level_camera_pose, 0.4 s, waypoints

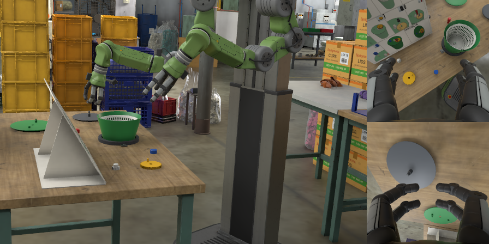R -398 484 2309, -28 96 3, 39 14 -91, 29, tips 19 -23 131, 18 23 130, -18 23 130, -18 -23 130. L -83 333 1823, -57 81 11, 23 4 97, 126, tips 18 74 147, 18 -74 147, -18 -74 147, -18 74 147. Base. Camera 572, 1 23 97, 100 -5 0
R400621827472596503539514409029t500500500i500500500m500500500r500500500 L479583706443581511523504597126t500500500i500500500m500500500r500500500 B500500500

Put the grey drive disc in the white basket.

R392627842467594504494502400030r500501500
